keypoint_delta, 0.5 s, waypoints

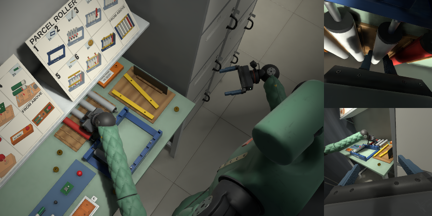R 370 1545 862, -97 19 -14, -14 2 99, 110. L -281 1710 736, -55 74 39, -58 0 -81, 31. Base. Camera 1742, 5 90 42, 100 -5 0

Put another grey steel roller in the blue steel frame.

R500500500 L524432475518501526482500475 B500500500
